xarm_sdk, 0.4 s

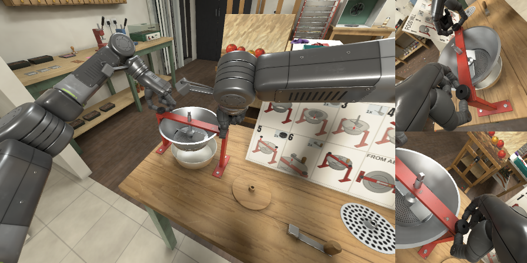R 521 -4 986, 0 0 -100, 100 -9 0, 16, tips 17 25 106, 17 69 108, 7 44 74, -10 40 66, -21 39 59. L 602 215 986, 0 -1 -100, 7 100 -1, 12, tips 18 -28 106, 17 -66 107, 6 -45 62, -10 -43 56, -22 -42 51. Base. Camera 160 15 1283, 75 13 -64, 15 -99 -2
right.set_servo_cartesian([521.3, -3.7, 985.8, -179.8, 0.2, 84.8])
right.set_gripper_position(143)
right.move_thumb(17.0, 25.1, 106.3)
right.move_index(17.1, 68.7, 107.6)
right.move_middle(6.6, 43.8, 73.6)
right.move_ring(-9.9, 40.2, 65.7)
right.move_little(-21.1, 39.1, 59.3)
left.set_servo_cartesian([601.5, 215.0, 986.2, -179.4, -0.1, 175.7])
left.set_gripper_position(110)
left.move_thumb(17.8, -28.3, 106.4)
left.move_index(17.4, -66.3, 107.5)
left.move_middle(6.3, -45.1, 62.4)
left.move_ring(-10.2, -42.6, 55.8)
left.move_little(-21.8, -41.8, 51.1)
base.move(0.0, 0.0, 0.0)

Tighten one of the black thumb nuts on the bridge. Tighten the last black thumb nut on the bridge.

right.set_servo_cartesian([521.4, -3.7, 986.0, -179.8, 0.2, 84.7])
right.set_gripper_position(135)
right.move_thumb(17.4, 25.9, 105.5)
right.move_index(17.0, 68.8, 107.6)
right.move_middle(6.6, 43.9, 73.2)
right.move_ring(-9.9, 40.2, 65.9)
right.move_little(-21.6, 39.1, 58.6)
left.set_servo_cartesian([601.4, 215.6, 986.4, -179.5, -0.1, 176.0])
left.set_gripper_position(148)
left.move_thumb(17.3, -24.9, 106.6)
left.move_index(17.4, -68.6, 107.4)
left.move_middle(6.3, -43.5, 69.6)
left.move_ring(-10.2, -41.6, 59.8)
left.move_little(-21.3, -40.2, 54.2)
base.move(-0.1, 0.0, 0.0)
